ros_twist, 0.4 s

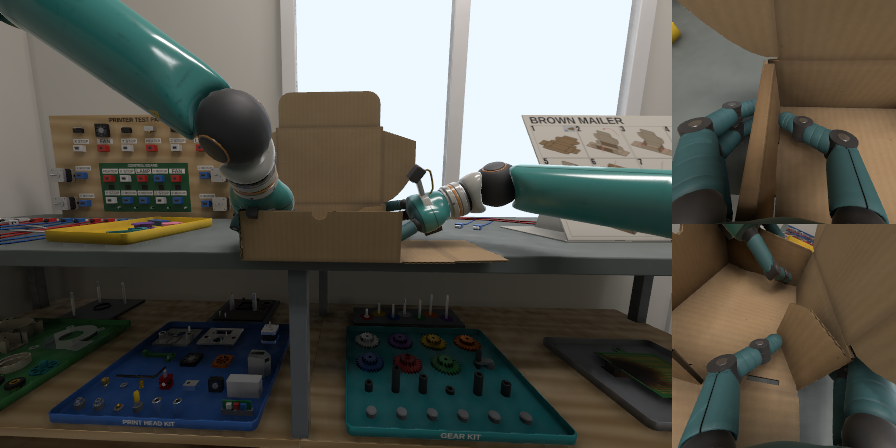R 632 -30 817, 7 92 -38, 93 8 35, 26, tips 0 -11 143, 12 38 147, -12 26 148. L 631 129 818, 80 6 -60, 0 -100 -9, 17, tips 0 2 137, 12 -31 142, -12 -33 144. Base. Head 2 8. Camera 176 4 898, 99 3 -14, 3 -100 0

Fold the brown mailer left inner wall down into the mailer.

right_twist: {linear: {x: 0.000, y: 0.000, z: 0.000}, angular: {x: 0.00, y: 0.00, z: 0.00}}
right_gripper: {position: 0.027}
right_thumb: {thumb_x: 0.000, thumb_y: 0.000, thumb_z: 0.000}
right_index: {index_x: 0.000, index_y: 0.000, index_z: 0.000}
right_middle: {middle_x: 0.000, middle_y: 0.000, middle_z: 0.000}
left_twist: {linear: {x: 0.000, y: 0.012, z: 0.071}, angular: {x: 0.05, y: 0.09, z: -0.28}}
left_gripper: {position: 0.012}
left_thumb: {thumb_x: 0.000, thumb_y: 0.000, thumb_z: 0.000}
left_index: {index_x: 0.000, index_y: 0.000, index_z: 0.000}
left_middle: {middle_x: 0.000, middle_y: -0.031, middle_z: 0.004}
cmd_vel: {linear: {x: 0.000, y: 0.000}, angular: {z: -0.002}}
head: {pan: 0.00, tilt: 0.00}
